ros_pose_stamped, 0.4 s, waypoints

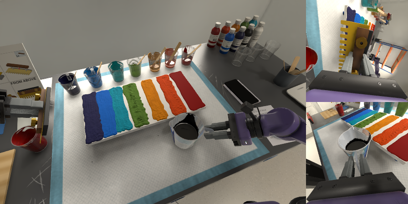R 347 -222 85, 22 82 -53, 97 -26 0, 20. L 425 330 182, 22 -82 -53, 14 -52 85, 27. Base. Head -5 52. Camera 125 -6 565, 61 -5 -79, -9 -100 0
right_pose: {position: {x: 0.3470, y: -0.2216, z: 0.0849}, orientation: {x: -0.694, y: -0.533, z: -0.384, w: 0.295}}
right_gripper: {position: 0.0196}
left_pose: {position: {x: 0.4255, y: 0.3299, z: 0.1823}, orientation: {x: 0.868, y: 0.115, z: 0.063, w: 0.478}}
left_gripper: {position: 0.0270}
base: {forward: 0.0000, left: 0.0000, turn_left: 0.000}
head: {pan: -0.087, tilt: 0.908}

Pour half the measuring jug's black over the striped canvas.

right_pose: {position: {x: 0.3469, y: -0.2215, z: 0.0910}, orientation: {x: -0.694, y: -0.534, z: -0.383, w: 0.294}}
right_gripper: {position: 0.0000}
left_pose: {position: {x: 0.4252, y: 0.3299, z: 0.1831}, orientation: {x: 0.868, y: 0.115, z: 0.063, w: 0.479}}
left_gripper: {position: 0.0003}
base: {forward: 0.0000, left: 0.0000, turn_left: 0.001}
head: {pan: -0.085, tilt: 0.906}
